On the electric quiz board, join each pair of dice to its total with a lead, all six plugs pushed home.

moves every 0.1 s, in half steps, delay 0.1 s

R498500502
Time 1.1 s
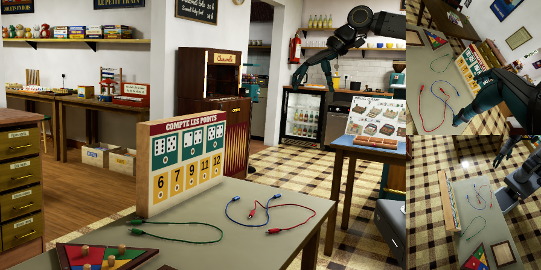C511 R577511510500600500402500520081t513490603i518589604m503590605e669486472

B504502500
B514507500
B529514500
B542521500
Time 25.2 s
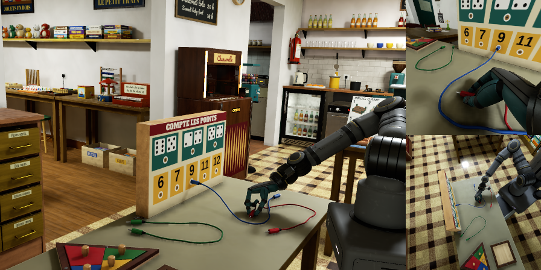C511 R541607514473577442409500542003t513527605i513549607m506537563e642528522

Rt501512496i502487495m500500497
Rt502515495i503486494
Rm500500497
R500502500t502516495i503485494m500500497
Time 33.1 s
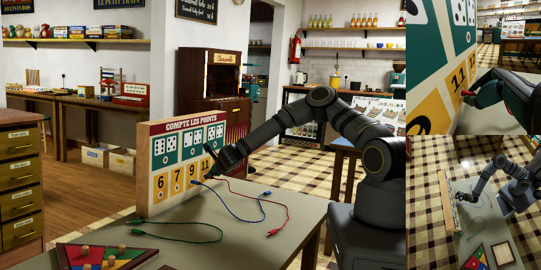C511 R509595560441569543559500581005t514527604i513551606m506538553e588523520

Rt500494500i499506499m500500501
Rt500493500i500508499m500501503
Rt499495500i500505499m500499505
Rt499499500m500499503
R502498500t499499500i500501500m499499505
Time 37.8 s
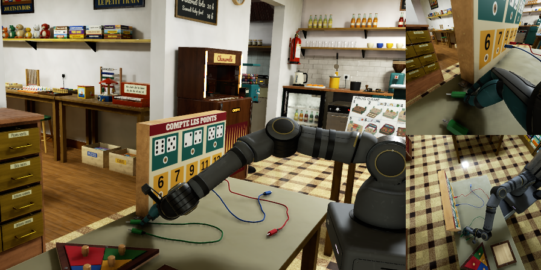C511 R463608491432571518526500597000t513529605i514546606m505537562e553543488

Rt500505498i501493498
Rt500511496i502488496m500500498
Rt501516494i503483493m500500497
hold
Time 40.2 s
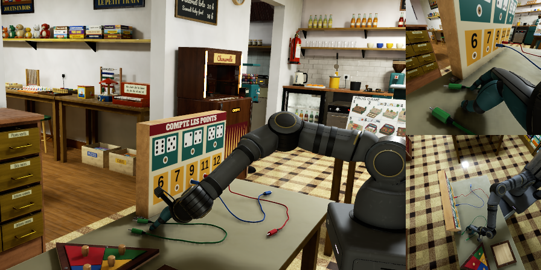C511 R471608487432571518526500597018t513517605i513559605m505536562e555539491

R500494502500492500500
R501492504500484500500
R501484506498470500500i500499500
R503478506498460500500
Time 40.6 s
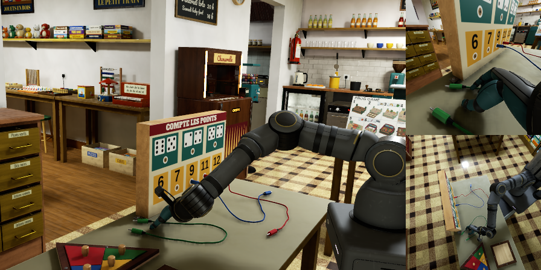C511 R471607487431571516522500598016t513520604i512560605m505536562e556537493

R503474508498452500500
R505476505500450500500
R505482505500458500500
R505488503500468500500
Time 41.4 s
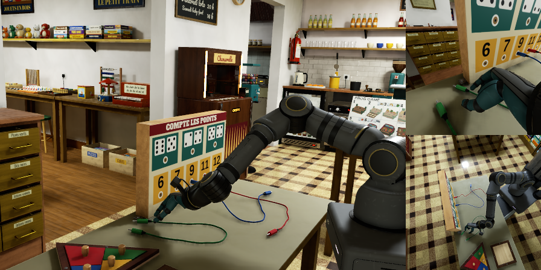C511 R471602488430570491488501599015t513520604i513559605m505536562e564529502

hold
R496500503500502500500t500504500i500496500
R493500505500504500500
R481502511500508500500i500496500
R472506516500512500500t500504499i501497499
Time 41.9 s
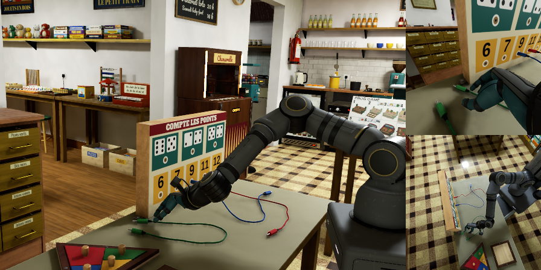C511 R471603488430570492489501599011t513523604i513556605m505536562e564529502

R467512521500516500500t500501500i500499500
R465516523500516500500t500503499i500497499
R471522520500516500500t501507498i501493498m500500498
R476524516500516500500t500499501i500500501m500500501
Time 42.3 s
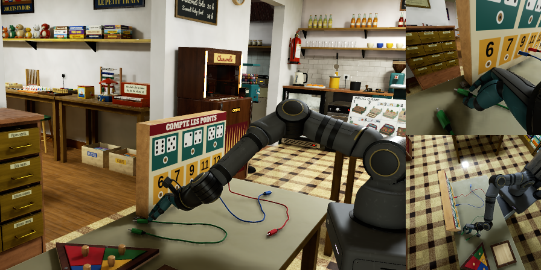C511 R466604491429571497496501600007t513525604i513554604m505536562e560534499

R485520510500514500500t500501500i500500501m500501500
R492514503t500505499i500496499m500500499
R496508503500506500500t499497500i499502500m500500501
Rt499496501m500500501
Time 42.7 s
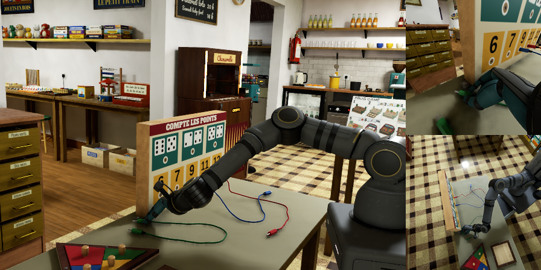C511 R463607493429571502503501600002t513529603i513551604m505537561e558537496

Rt499494501m500500501
Rt500501501i500500501
Rt500505500i500496500
hold
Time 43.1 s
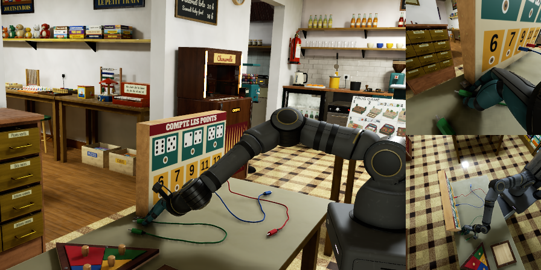C511 R463608493429571502504501600008t513525605i513554605m505537562e558537496

Rt500506500i501494500
Rt500502500i500498500
Rt500504499i501496499
R500500502t500509497i501492497m500500497
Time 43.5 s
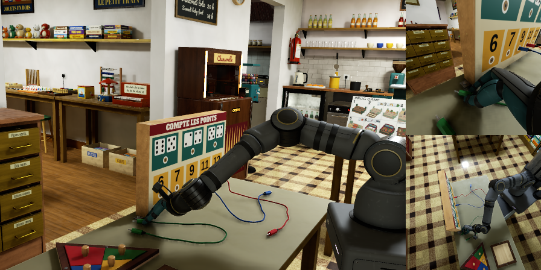C511 R463608493429571502504501600003t513528605i513551606m505537562e558537496

Rt501512496i502489496
Rt500509497i501492497
Rt501510497i502490497m500500497
hold
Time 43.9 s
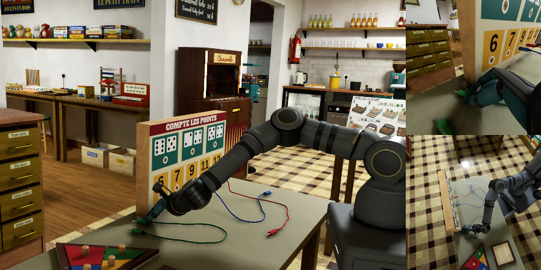C511 R463608493429571502504501600001t513529605i514550605m505537558e558537496

R500502502t501511497m500500497
hold
R500502502t501512496m500500497
Ri501489496
Rt501514495i502488495m500500498
Ri502487495m500500498
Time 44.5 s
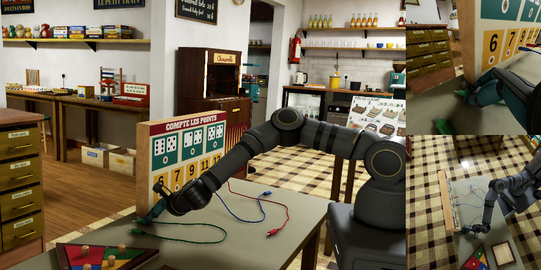C511 R463608493429571502504501600001t514530605i514549605m505537555e558537496

Rm500501498
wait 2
R506498499
R513492494500502500500
R530478484500510500500e507484505
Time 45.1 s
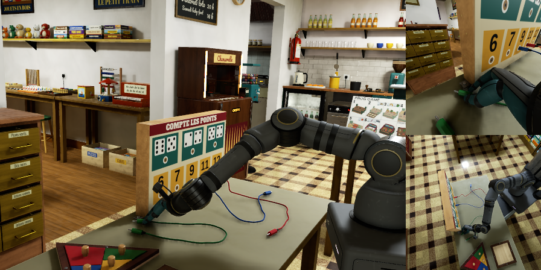C511 R464608493429571502504501600001t514530605i514549605m505538553e558537496

R547464475500520500500
R563454475500530498500
R572450484500538498500
R575452503499544496500
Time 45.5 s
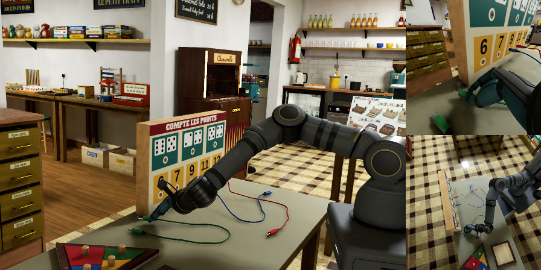C511 R471603490430571509514501599001t513530605i514549605m505538553e559533497

R572456526499546496500
R565462547499548496500
R553470563499546496500
R532478566499544496500
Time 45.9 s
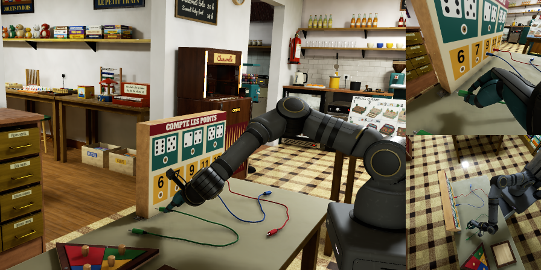C511 R481597494435572525536501593001t513530605i514549605m505538553e561529498

R509484561499538496500
R494490545
R488496528500516498500t503514495
hold
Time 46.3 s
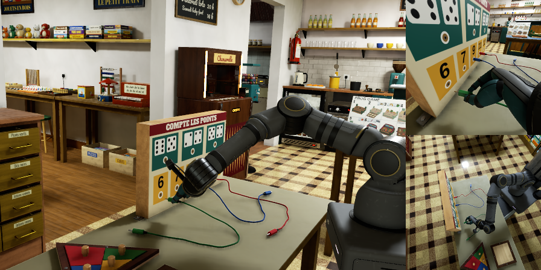C511 R483595503442573536553500585001t513530605i514549605m505538553e560530497

hold
hold
hold
hold
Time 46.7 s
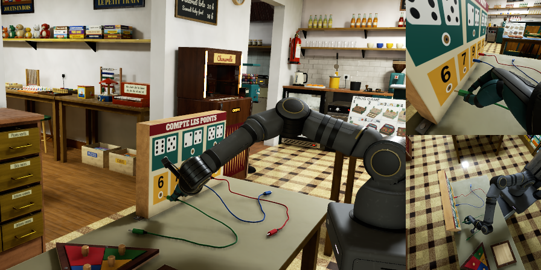C511 R482595504443573537554500584001t514530605i514549605m505538553e560530497

R493498505503506504500
R487498508503512506500
R483500510503512506500
R485500510
R487500510
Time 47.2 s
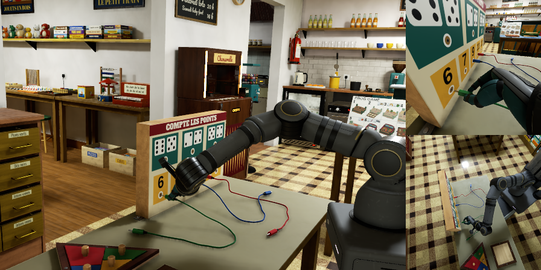C511 R480595505443571541559500581001t514530605i514549605m505538553e558532495

R489498508
R489498508
R491498507
hold
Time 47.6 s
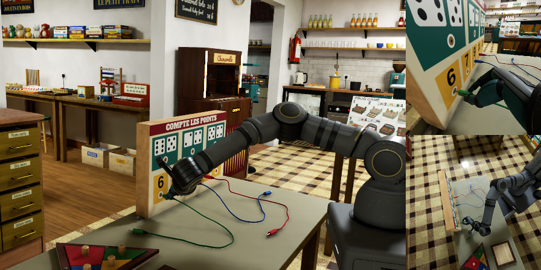C511 R479594506443571541559500581001t514530605i514549605m505538553e558533494

hold
R496500503
hold
hold
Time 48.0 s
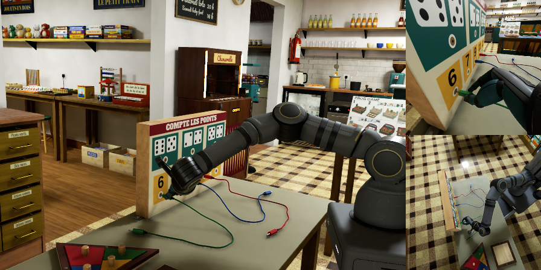C511 R479594506443571541559500581001t513530604i514549605m505538553e557533494

hold
R495500505500502500500t503516494i501485494
R491500507t504521491i502481492
R487500508500506500500
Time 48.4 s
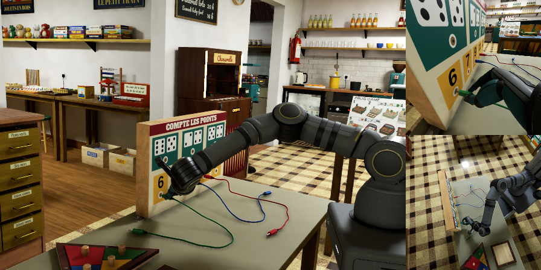C511 R478594507443571541560500580001t513530604i514549605m505538553e557534493

R485500510500506500500i503480491
R483500508500508502500i500478490
R481502511500508502500t505519492
R481502511t507519492i501479490
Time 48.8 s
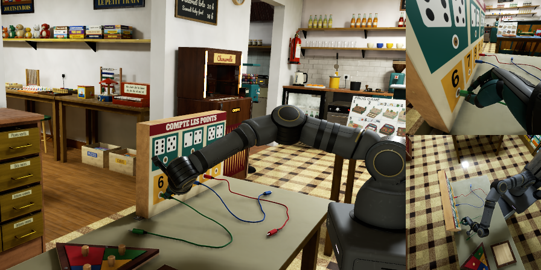C511 R477594507445571544563501578000t511532604i513550605m505538553e556536491

R486500512500504500500i504480491
R486502512
hold
hold
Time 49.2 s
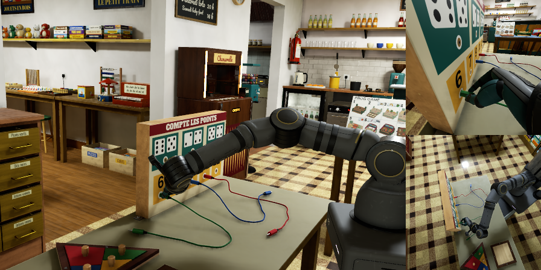C511 R476594508446571544564501577000t512532604i513550605m505538553e555537490

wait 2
R497504505t505510497i502489497
R500504502t500499500i500499500
R502504500i500501500
Rt500498500i500501500
Rt500498500i500502500
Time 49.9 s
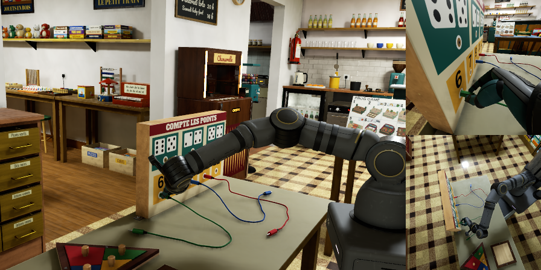C511 R476594508446571545564501577002t511530604i513552606m505538553e555537490

R500502502t500498500i500502500
Rt501493500i500506499m500499503
hold
Ri500503499m500499506
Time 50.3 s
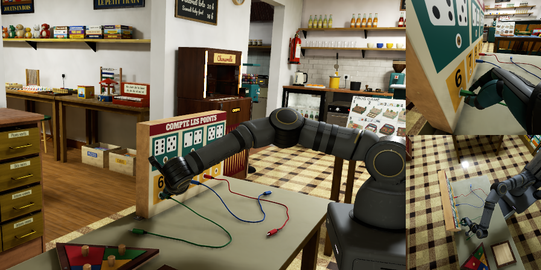C511 R476595508446571545564501577010t512524604i513557605m505537555e555537490

R502498500t501497500i500501500m500499506
R506490497t501497500i500501500m500500505e503498508
R512482488t500498500m500500504
R515470462500490500500
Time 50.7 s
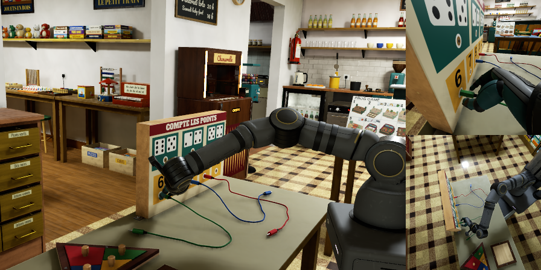C511 R476594508446571545564501577013t513521604i513558605m506536560e555536491

R514466429500478500500
R502474401500464500500
R489492382500456502500
R474512376500450502500
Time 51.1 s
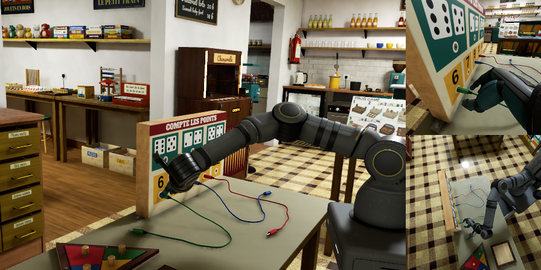C511 R477590498441571538555501583014t513521604i513559605m506536562e557531491

R465528380500448502500
R463542398500450500500e484520474
R467552422500456500500
R475548451500470500500
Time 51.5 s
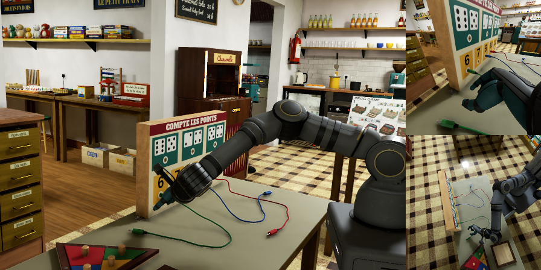C511 R472595478432571521529500596014t513521604i513559605m506536562e555533487

R484536474500482500500
hold
hold
hold
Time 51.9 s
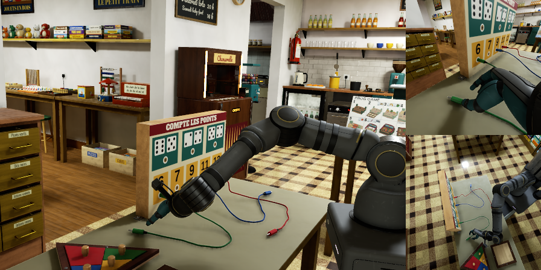C511 R470599475431571516522500598014t513521604i513559605m506536562e554535486

hold
R494504503
R488508504
R475518506
R463528507
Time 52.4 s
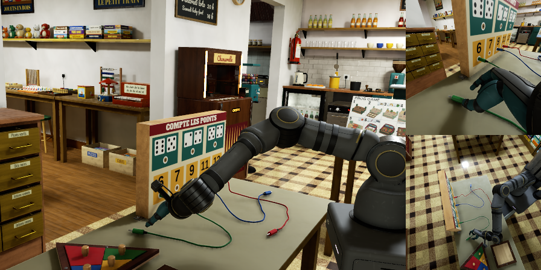C511 R469600475431571515522500598014t513521604i513559605m506536562e553536485

R461536508
R465538507
R477532505
R488522504
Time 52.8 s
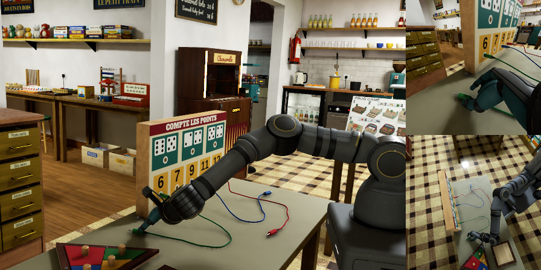C511 R463605476431571515522500598014t513521604i513559605m506536562e551542481

R494512503
hold
hold
Rt500502500i500499500
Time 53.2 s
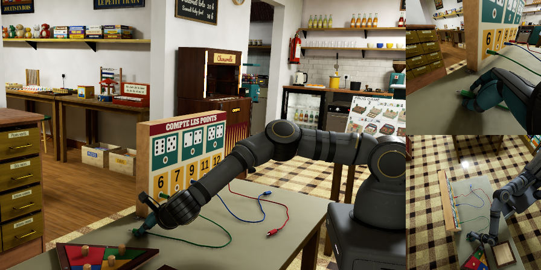C511 R462608476431571515522500598014t513521604i513559605m506536562e551544480

Rt500504500i500497500
hold
Rt500504500i500497500
Rt500503500i500497500
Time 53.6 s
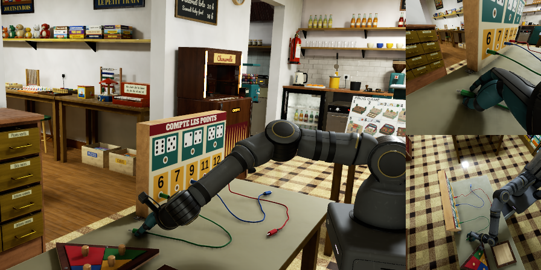C511 R462608476431571515522500598008t513525604i513555605m506536562e551544480

Rt500503500i500497500
Rt500503500i500497500
Rt500503500i500497500
Rt500503500i500497500
Rt500503500i500496500
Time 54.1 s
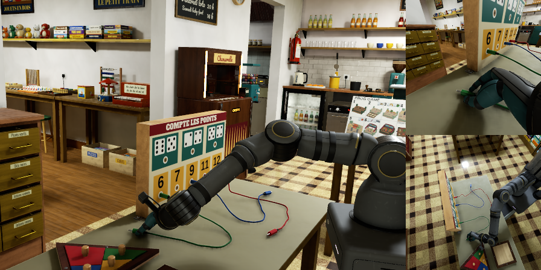C511 R462608476431571515522500598004t513528604i513552605m506536562e551544480

Rt500503500
Rt500503499i500497499
Rt500507497i501493497m500500498
Rt501511496i502490496m500500497
hold
